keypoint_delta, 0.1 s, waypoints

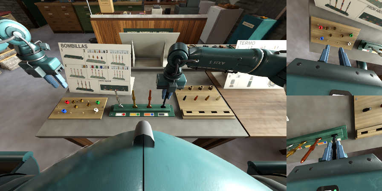R 111 361 298, 0 100 0, 100 0 0, 15. L -377 299 315, -1 100 0, 100 1 0, 30. Base. Head 0 50. Camera 489, 0 77 64, 100 0 0

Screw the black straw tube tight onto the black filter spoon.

R500512500507500501494500501 L500500500501500500501501500 B500500500 E500499
